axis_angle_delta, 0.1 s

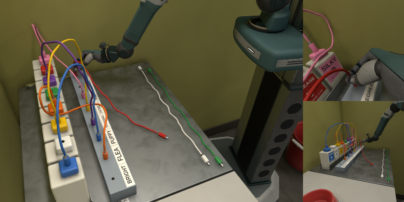R 799 -163 97, 80 38 -47, 43 -91 0, 0, tips 15 37 126, 16 53 126, 6 44 74. Base. Camera 636 862 726, -13 -76 -64, -99 16 1

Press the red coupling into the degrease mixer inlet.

position: 0.2 -0.2 -0.4; rotation: 0.08 0.86 -0.50 0.1; thumb: 0.1 1.5 -0.5; index: 0.3 -1.7 -0.6; middle: 0.0 0.0 -0.3
base: 0.0 0.0 0.0
